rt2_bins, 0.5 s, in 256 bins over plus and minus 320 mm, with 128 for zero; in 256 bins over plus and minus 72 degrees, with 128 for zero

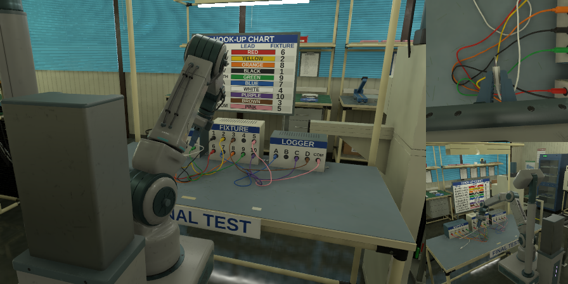R 616 84 122, -1 38 -92, 100 4 1, 10. Base. Camera -499 -311 466, 93 26 -28, 27 -96 0

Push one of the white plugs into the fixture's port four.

0 143 100 131 128 129 62 255 128 128 128
